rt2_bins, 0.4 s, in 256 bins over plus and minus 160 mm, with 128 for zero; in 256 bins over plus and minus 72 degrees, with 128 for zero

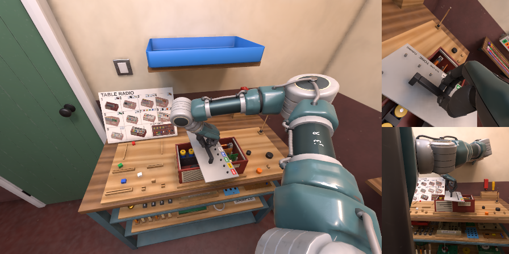R 447 -311 190, 0 1 -100, -19 -98 -1, 8, tips 16 36 123, 23 59 125, 6 58 124, -10 43 56, -22 42 51. Base. Head -31 40. Camera 127 -48 630, 66 -39 -64, -51 -86 0

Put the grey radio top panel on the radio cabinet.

0 128 129 120 128 128 128 255 128 131 126 127 126 127 128 127 127 128 128 128 128 128 128 128 128 128 128 128
